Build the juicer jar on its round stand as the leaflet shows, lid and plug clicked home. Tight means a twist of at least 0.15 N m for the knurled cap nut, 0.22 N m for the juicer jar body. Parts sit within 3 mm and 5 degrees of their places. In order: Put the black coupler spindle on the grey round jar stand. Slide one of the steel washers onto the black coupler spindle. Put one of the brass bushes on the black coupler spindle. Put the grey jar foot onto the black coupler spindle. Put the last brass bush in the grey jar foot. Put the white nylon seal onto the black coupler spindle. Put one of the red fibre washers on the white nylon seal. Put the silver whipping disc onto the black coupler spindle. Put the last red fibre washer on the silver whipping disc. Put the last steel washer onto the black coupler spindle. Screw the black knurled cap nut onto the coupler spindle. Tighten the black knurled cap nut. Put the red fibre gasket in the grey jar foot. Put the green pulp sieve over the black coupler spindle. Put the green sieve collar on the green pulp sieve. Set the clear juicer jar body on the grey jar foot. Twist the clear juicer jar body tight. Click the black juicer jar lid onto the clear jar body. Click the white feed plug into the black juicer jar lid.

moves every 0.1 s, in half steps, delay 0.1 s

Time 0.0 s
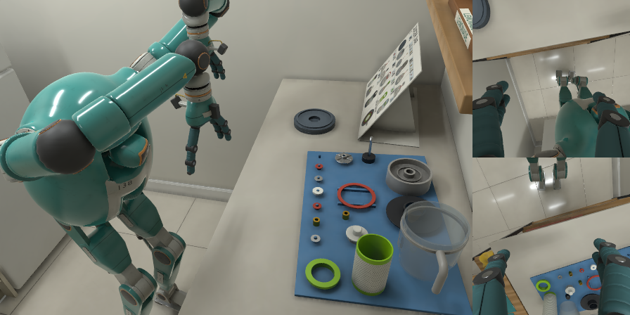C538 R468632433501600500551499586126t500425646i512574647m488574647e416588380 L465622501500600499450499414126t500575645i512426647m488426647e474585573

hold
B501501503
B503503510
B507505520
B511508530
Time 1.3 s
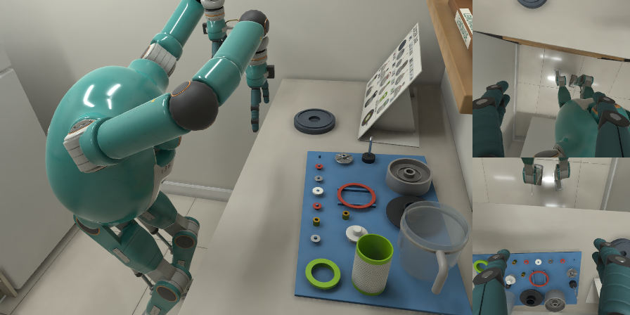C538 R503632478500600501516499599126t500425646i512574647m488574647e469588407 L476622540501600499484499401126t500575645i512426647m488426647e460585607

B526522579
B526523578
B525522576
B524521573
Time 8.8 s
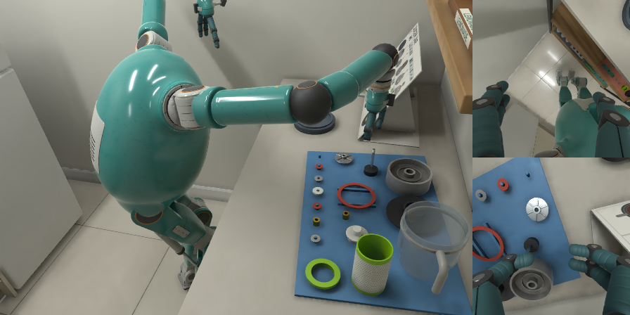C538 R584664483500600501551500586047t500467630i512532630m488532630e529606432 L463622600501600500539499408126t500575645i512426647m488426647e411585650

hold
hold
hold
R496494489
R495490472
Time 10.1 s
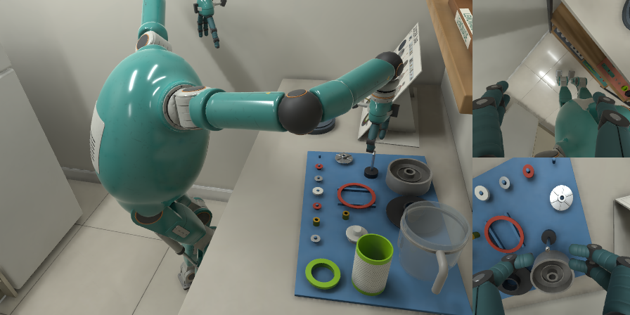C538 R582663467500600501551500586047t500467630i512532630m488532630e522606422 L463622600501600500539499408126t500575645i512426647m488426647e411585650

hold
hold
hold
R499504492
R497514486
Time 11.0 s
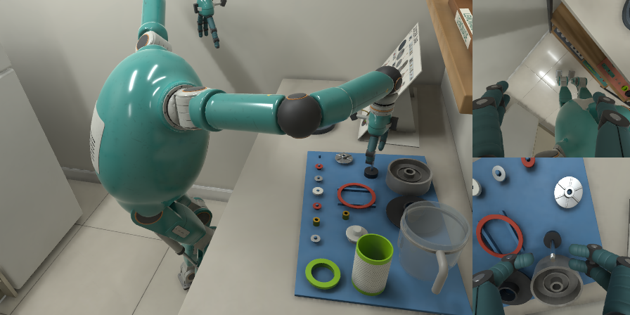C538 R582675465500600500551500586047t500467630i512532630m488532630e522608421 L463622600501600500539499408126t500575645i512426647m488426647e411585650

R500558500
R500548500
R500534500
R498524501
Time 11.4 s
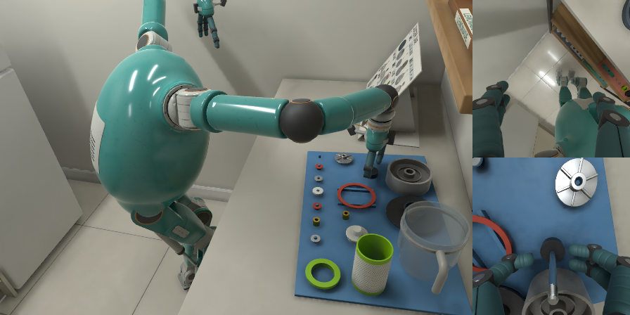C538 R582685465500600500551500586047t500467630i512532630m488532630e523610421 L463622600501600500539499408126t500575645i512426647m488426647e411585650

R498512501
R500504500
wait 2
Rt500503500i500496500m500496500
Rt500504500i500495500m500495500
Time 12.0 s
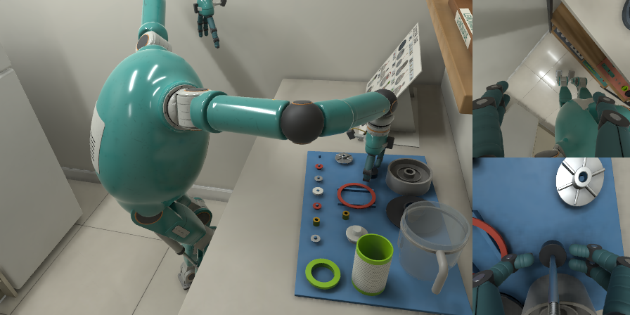C538 R582687465500600501551500586047t500467630i512532630m488532630e523612421 L463622600501600500539499408126t500575645i512426647m488426647e411585650

Ri500495500m500495500
Rt500506500i500495500m500495500
Ri500495500m500495500
Ri500495500m500495500
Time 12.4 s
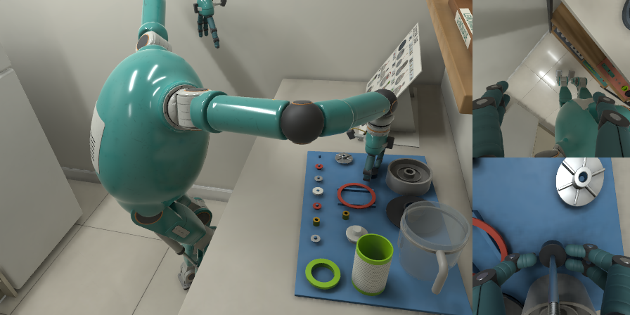C538 R582687465500600501551500586035t500473630i512526630m488526630e523612421 L463622600501600500539499408126t500575645i512426647m488426647e411585650

Rt500502500i500495500m500501500
Rt500500498i500498499m500498499
Rt500501498
Rt500503498i500496498m500496499
Rt500504499m500496499
Ri500496499m500495499
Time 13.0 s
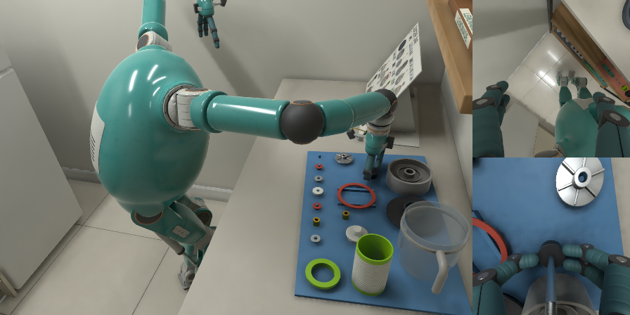C538 R582687465500600500551500586032t500474629i512523630m488524630e523612421 L463622600501600500539499408126t500575645i512426647m488426647e411585650

Rt500505499i500495499
R500498500t500506498i500495498m500494498
R500486500t500507498i500494498
R499472504m500493498
R492458526t500508497i500493498
R482452551t500509496i500493497m500492497
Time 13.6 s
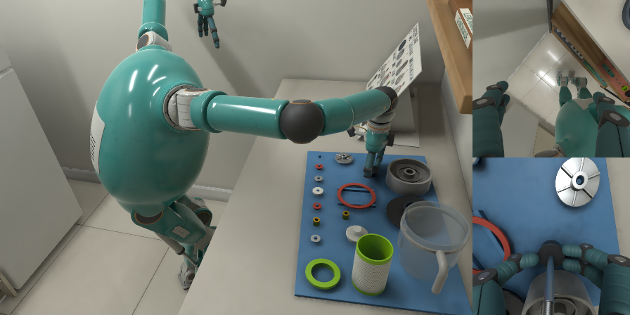C538 R581684465500600501551500586031t500474630i512522631m488523631e523611421 L463622600501600500539499408126t500575645i512426647m488426647e411585650

R474458572t500510496i500492497
R471468586t500510495e521488535
R468476591498502501500t500511495i500491496m500491496e524488540
R467480594e526492544
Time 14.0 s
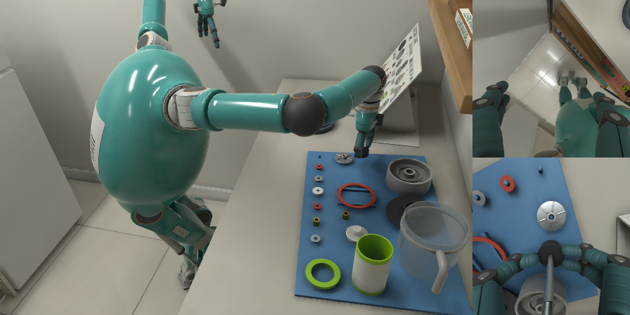C538 R576675480500600500551500586031t500474630i512522631m488523631e525608425 L463622600501600500539499408126t500575645i512426647m488426647e411585650

R467484594t500512494m500490496e527496548
R468488596i500490496e526494550
R469490593502502499500
R467492594t500513493i500489495m500489495
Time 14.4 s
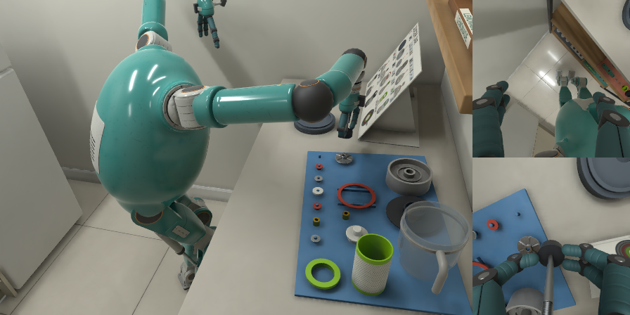C538 R569671501500600500552500586031t500474630i512522631m488523631e531607436 L463622600501600500539499408126t500575645i512426647m488426647e411585650

R466496597
R468498596t500514493m500488495
R468502596500502500500e519496578
R467508594
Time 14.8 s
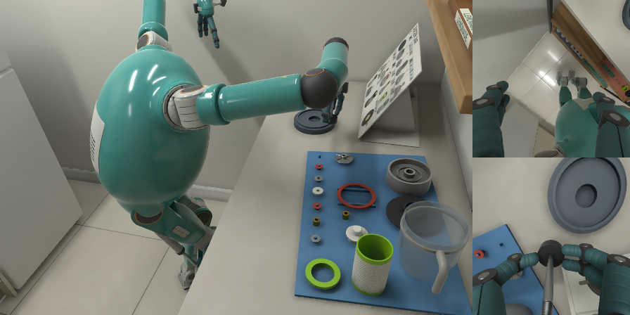C538 R560670524500600500552500585031t500474630i512522631m488523631e538607455 L463622600501600500539499408126t500575645i512426647m488426647e411584650

R468516591
R471526582
R481532555
R489538529
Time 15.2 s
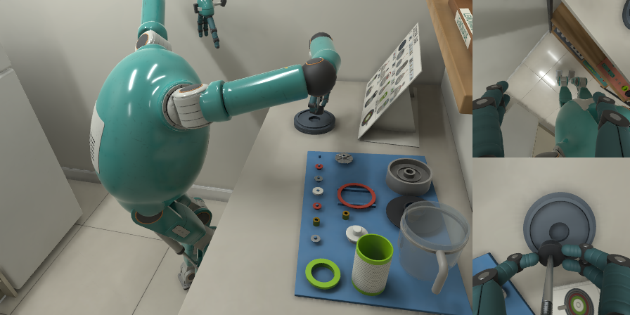C538 R554674541500600500553500585031t500474630i512522631m488523631e539609468 L463622600501600500539499408126t500575645i512426647m488426647e411584650

R497530510
R500516500
R499508498
hold
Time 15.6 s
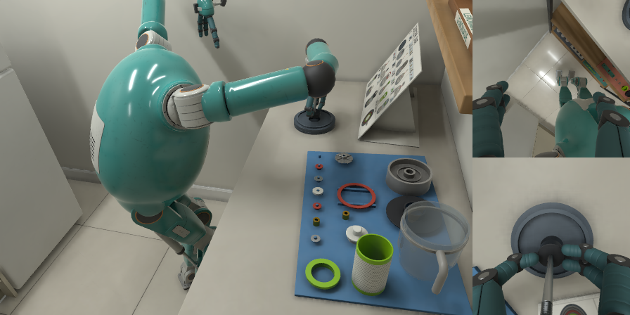C538 R553680545500600500553500585031t500474630i512522631m488523631e540612472 L463622600501600500539499408126t500575645i512426647m488426647e411584650

hold
R500500500
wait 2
R503510503491500493500
R504518505484500484500
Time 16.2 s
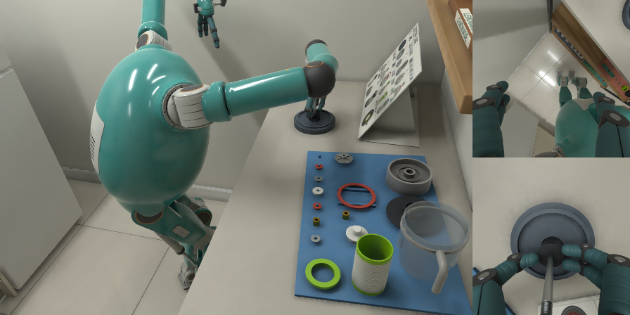C538 R553681545501600499553500585031t500474630i512522631m488523631e540612472 L463622600501600500539499408126t500575645i512426647m488426647e411584650

R501516504487500487500e498492526
R501510502
R500506500
R498502501
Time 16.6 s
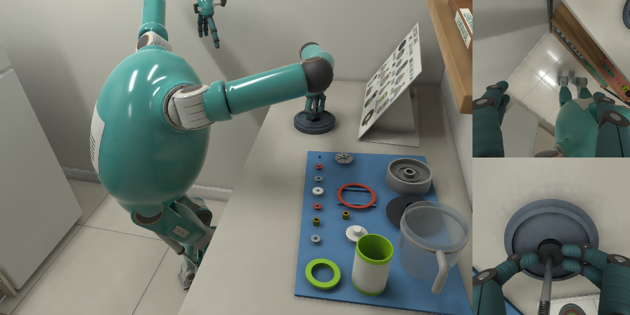C538 R553684546508599492553503585031t500474630i512522631m488523631e540612477 L463622600501600500539499408126t500575645i512426647m488426647e411585650

R496504501
R497504503
R498504501504500505500
R502504499508502510500
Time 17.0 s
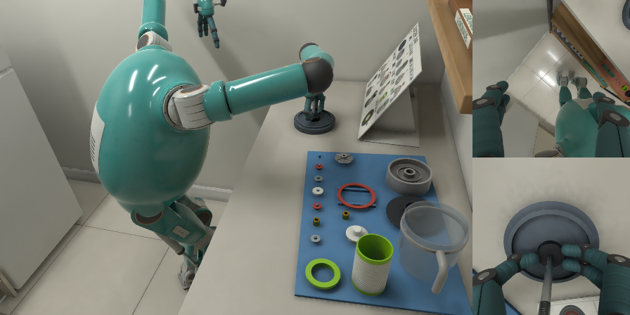C538 R553685546506600493553503585031t500474631i512522631m488523631e540613477 L463622600501600500539499408126t500575645i512426647m488426647e411585650

R506502498508500512500
R506504498506500511500
R502506499
R500508500
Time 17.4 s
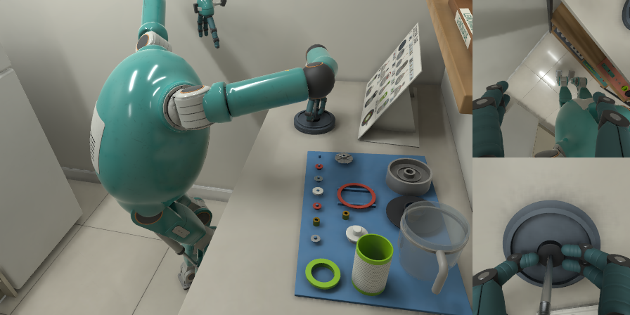C538 R553686546499600497553503584031t500474631i512522631m488522631e540614475 L463622600501600500539499408126t500575645i512426647m488426647e411585650

R500506500
hold
hold
Rt500511495i500492497m500491497
Rt500504498i500497499m500497499
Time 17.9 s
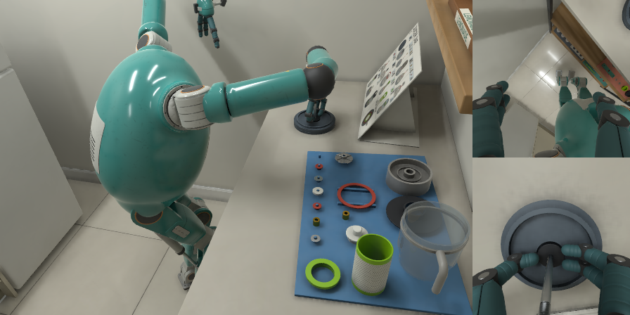C538 R553686546499600497553503584031t500474631i512522631m488523631e541615474 L463622600501600500539499408126t500575645i512426647m488426647e411585650

Rt500499500i500501500m500501500
Rt500497500i500502500m500502500
Rt500496500i500504500m500504500
Rt500495500i500507500m500506500
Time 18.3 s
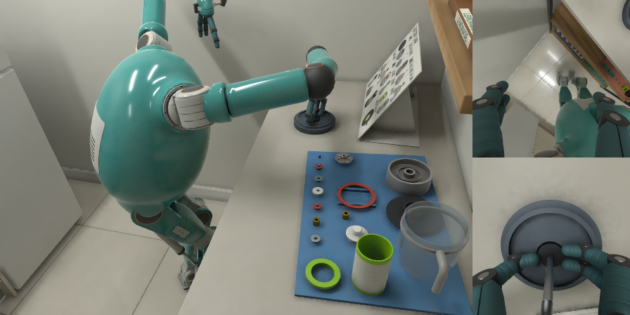C538 R553686546499600497553503585033t500473630i512523631m488523631e541615474 L463622600501600500539499408126t500575645i512426647m488426647e411585650

hold
Rt500499500
Rt500500499
hold
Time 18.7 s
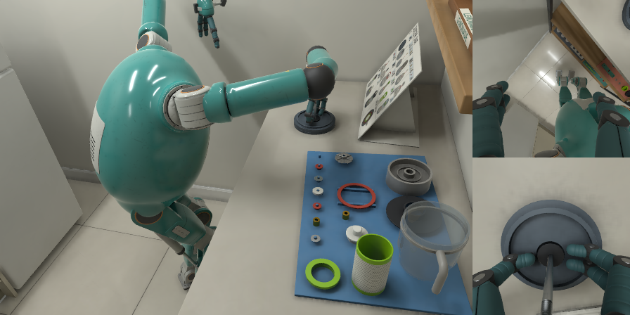C538 R553686546499600497553503585043t500469630i512529631m488529631e541615474 L463622600501600500539499408126t500575645i512426647m488426647e411585650

hold
Rt500501500
hold
R500498500
R500488500
R500476500
R500466500
R500462500
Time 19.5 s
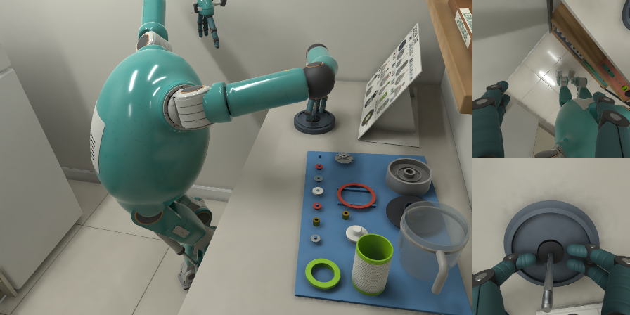C538 R553684546499600497553503585042t500470629i512530631m488529631e540614474 L463622600501600500539499408126t500575645i512426647m488426647e411585650

R500468500
R500476500501500502500
hold
R502496499
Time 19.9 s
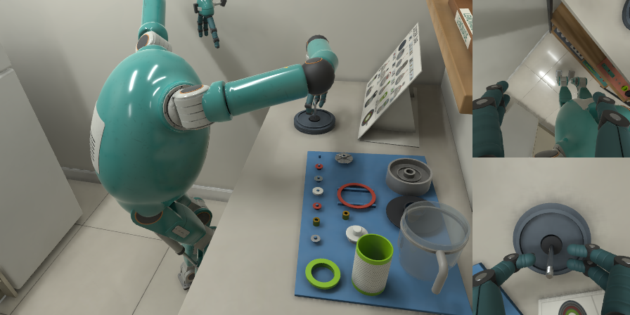C538 R553677546499600498553503585042t500470629i512530631m488529631e540611474 L463622600501600500539499408126t500575645i512426647m488426647e411585650

hold
hold
Rt500499500m500501500
Rt500490505i500509505m500510505
Rt500468510i500533511m500533511
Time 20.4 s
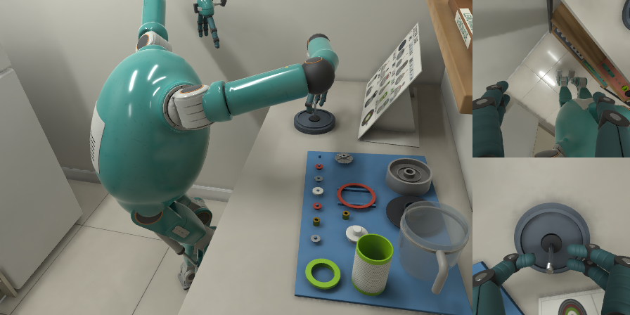C538 R553676546498600498553503585042t500470629i512530631m488529631e540611474 L463622600501600500539499408126t500575645i512426647m488426647e411585650

Rt500446503i500558504m500557504
Rt500443492i500559492m500558492
Rt500460486i500537488m500537488
Rt500480489i500518490m500518490
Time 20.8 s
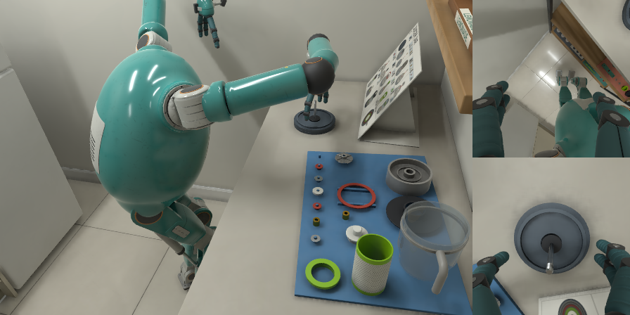C538 R553676546498600498553503585126t500418636i512585639m488584639e540611474 L463622600501600500539499408126t500575645i512426647m488426647e411585650

Rm500508495
Rm500504497
Rt500504504i500496503m500494504
R500494500t500512510i500487508m500487508
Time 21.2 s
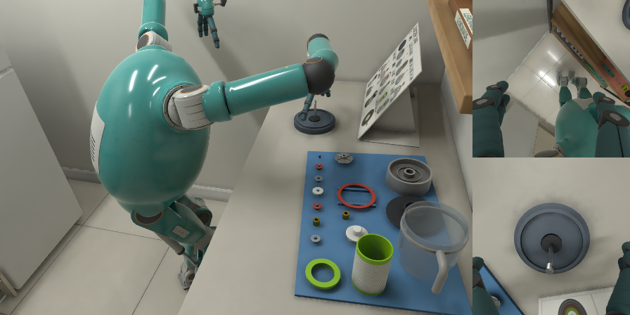C538 R553676546498600498553503585126t500398626i512602629m488601629e540611474 L463622600501600500539499408126t500575645i512426647m488426647e411585650

R500484500t500512510m500487508
R500474500t500513510i500489507m500489508
R500466500t500512508i500490506m500488508e496478499
R500456500t500512508i500487509m500487508e494470500
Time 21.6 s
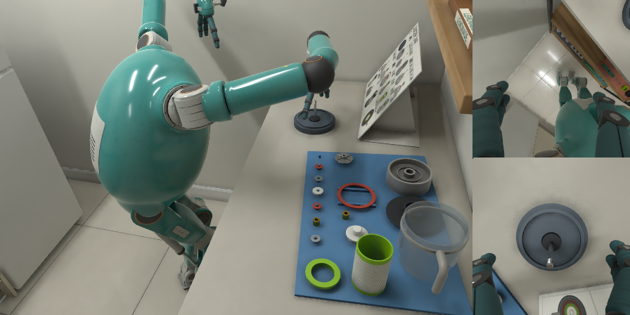C538 R553672546498600498553503585126t500413638i512588638m488587639e539608473 L463622600501600500539499408126t500575645i512426647m488426647e411585650

R499450496t500511506i500487507m500486506e494474496
R497456478500504500500t500510504i500488505m500487504
R494466458500506500500t500508502i500487503m500490502
R494478445500508500500t500505501i500489502m500487501
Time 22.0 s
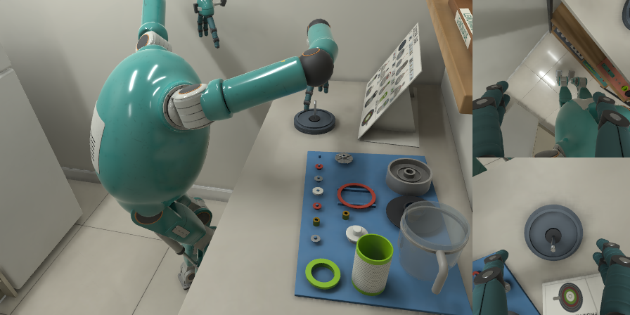C538 R553663544499600498554503584126t500425645i512575645m488572646e539604471 L463622600501600500539499408126t500575645i512426647m488426647e411585650

R492488439500508500500t500503500i500487500m500488500
R489494438500508500500t500505500i500489500m500489500
R490498440500508500500t500510500i500489500m500489500
R492500439500508500500t500510500i500489500m500489500
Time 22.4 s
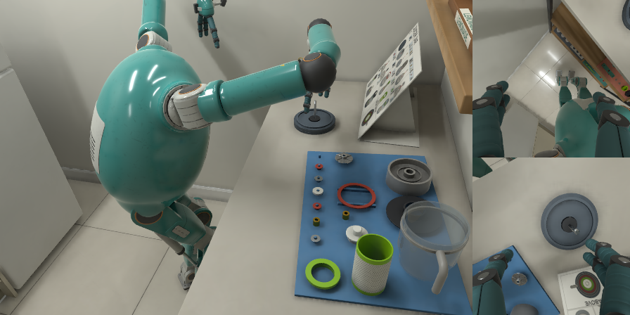C538 R551660531499600498559502581109t500432646i512559647m488557647e537602458 L463622600501600500539499408126t500575645i512426647m488426647e411585650

R491502437500508500500t500509500i500489500m500489500e484494440
R491504437500508500500t500508500i500489500m500489500e478490442
R490504440500508500500t500509500i500488500m500488500e479498446
R490506440501508502500t500509500i500488500m500488500e478506442
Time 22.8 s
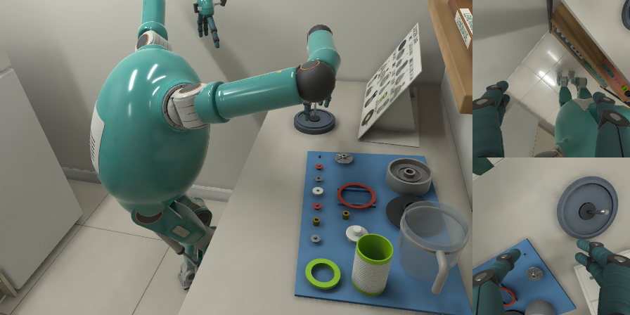C538 R549660517500600499564501577084t500444646i512546647m488544647e533600445 L463622600501600500539499408126t500575645i512426647m488426647e411584650

R492506439501508502500t500510500i500488500m500488500e473502441
R492506439500508500500t500510500i500488500m500488500e471498447
R492512439498508501500t500510500i500494500m500495500e469500447
R492508439500508500500t500510500i500494500m500495500
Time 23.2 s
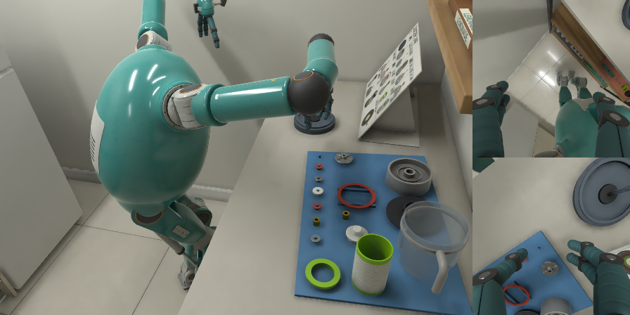C538 R547662502499600499569501572055t500457646i512530647m488528647e526601429 L463622600501600500539499408126t500575645i512426647m488426647e411585650

R490508440500508500500t500512500i500496500
R490510440500508500500t500512500
R492514439500508500500t500508498i500492498m500493498
R492514441500508500500t500504500i500499500m500500499
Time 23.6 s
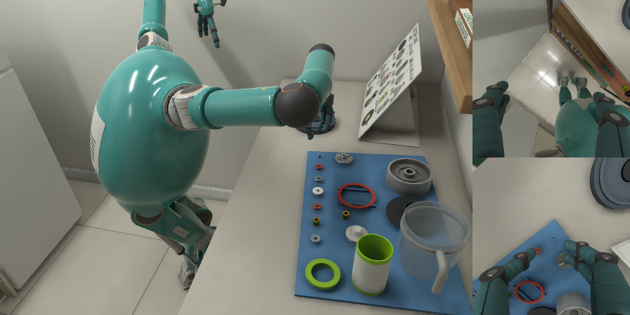C538 R545664490499600500573501568039t500469646i512526647m488525647e519602420 L463622600501600500539499408126t500575645i512426647m488426647e411585650

R490516442500508500500t500502500m500501500
R490518442500508500500m500503501
R492520441500508500500
R490522442500508500500
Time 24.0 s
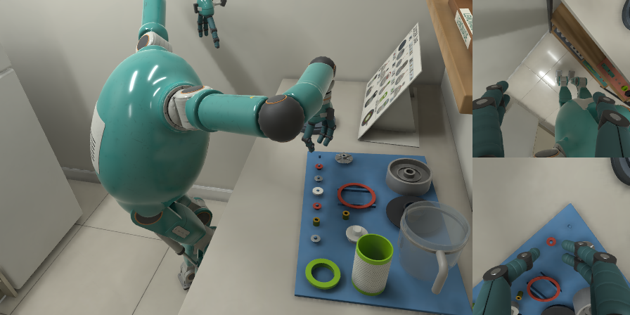C538 R543668476500600500577500563033t500474646i512524647m488525646e507603409 L463622600501600500539499408126t500575645i512426647m488426647e411585650

R492524446500508500500
R493526454500508500500
R494530464
R497528478
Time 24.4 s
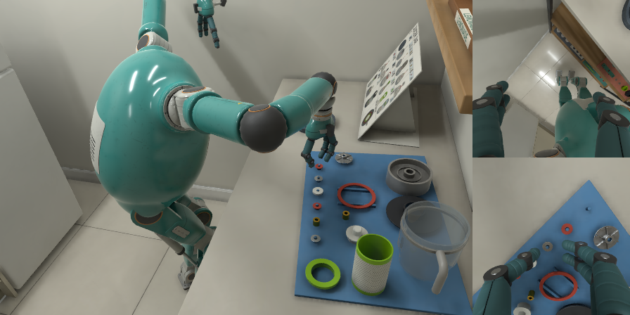C538 R542673466500600500581500559034t500474646i512525647m488525647e500603404 L463622600501600500539499408126t500575645i512426647m488426647e411585650

R499524492
R501518497
R500512500
R500506500
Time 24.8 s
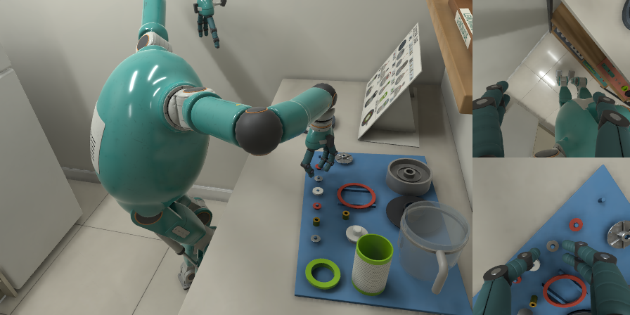C538 R542678463500600500581500559034t500474646i512525647m488525647e499603403 L463622600501600500539499408126t500575645i512426647m488426647e411585650

R500504500
hold
hold
hold
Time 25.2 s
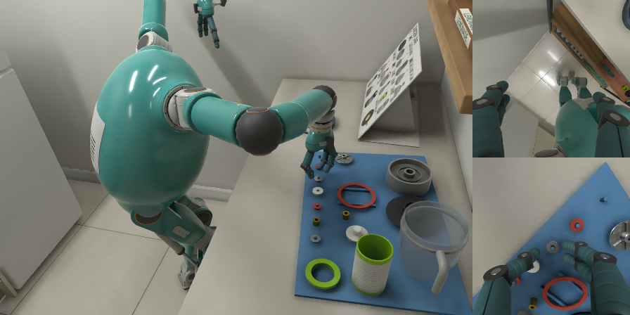C538 R542679463500600500581500559034t500474646i512525647m488525647e499603403 L463622600501600500539499408126t500575645i512426647m488426647e411585650

R500514500
R501526497
R501528497
R500524500
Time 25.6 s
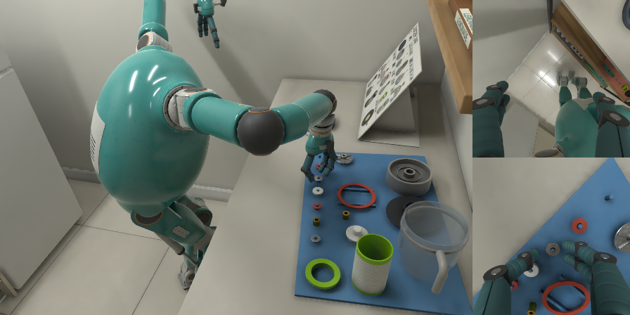C538 R542683462500600500581500559034t500474646i512525647m488525647e500604403 L463622600501600500539499408126t500575645i512426647m488426647e411585650

hold
R498504501
R500500500
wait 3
Rt500505500i500495500m500495500
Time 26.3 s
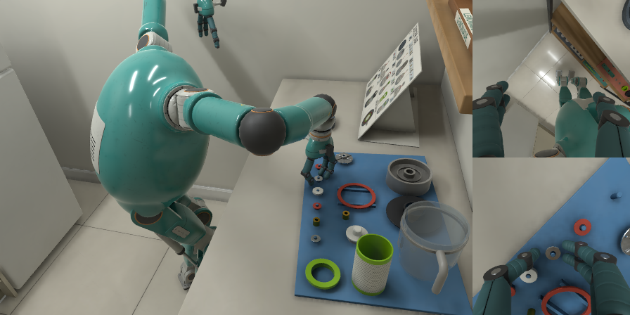C538 R542686462500600500581500559034t500474646i512525647m488525647e501604404 L463622600501600500539499408126t500575645i512426647m488426647e411585650

hold
Rt500505500i500494500m500495500
Rt500505500i500494500m500495500
Rt500505500i500494500m500495500
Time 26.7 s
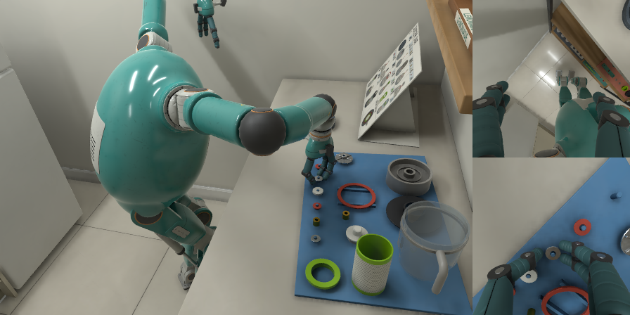C538 R542686462500600500581500559023t500479646i512519647m488520647e501604404 L463622600501600500539499408126t500575645i512426647m488426647e411585650

Rt500505500i500494500m500495500
Rt500501500i500494500m500495500
Rt500504499i500497499m500498499
Rt500508497i500495498m500495498
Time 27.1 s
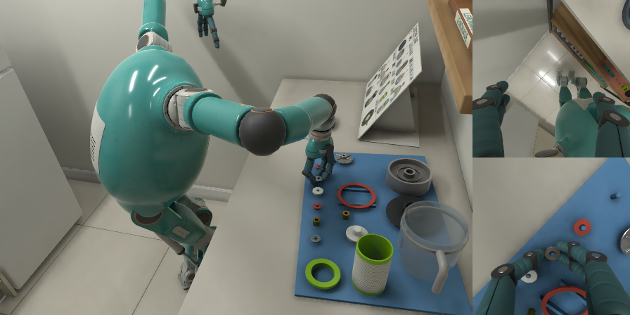C538 R542686463500600500581500559016t500482646i512514648m488516647e501604404 L463622600501600500539499408126t500575645i512426647m488426647e411585650

Rt500512495i500493497m500492497
Ri500493497m500491497
Rt500511496i500493497m500490496
Rm500489496
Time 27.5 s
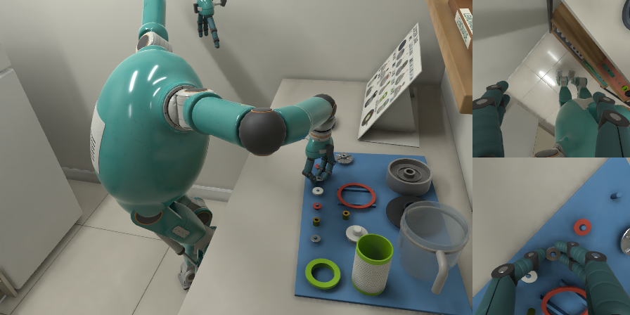C538 R542686462500600500581500559013t500484645i512512646m488517647e501604404 L463622600501600500539499408126t500575645i512426647m488426647e411585650

hold
hold
R500486500
R501468504
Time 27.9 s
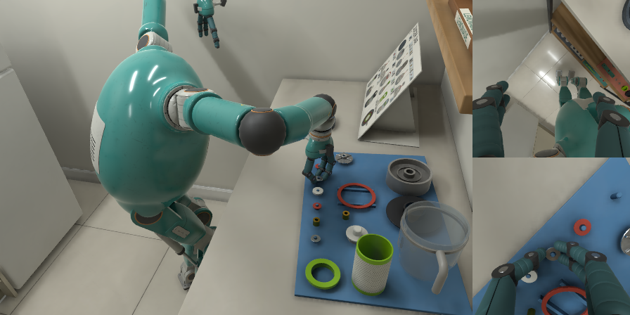C538 R542684462500600500581500559013t500484645i512512646m488516647e500604404 L463622600501600500539499408126t500575645i512426647m488426647e411585650

R505452526499496498500
R506442549500492500500
R510442571500490500500
R514446582498488501500e563494548
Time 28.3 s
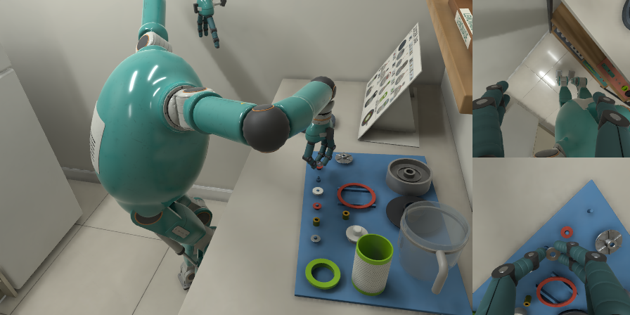C538 R543673472500600500578499562013t500484645i512512646m488516647e506603407 L463622600501600500539499408126t500575645i512426647m488426647e411585650

R514450590498488501500e569492559
R515454592500488500500e565490564
R513460593501486502500e560488570
R514462595500486500500i500495499
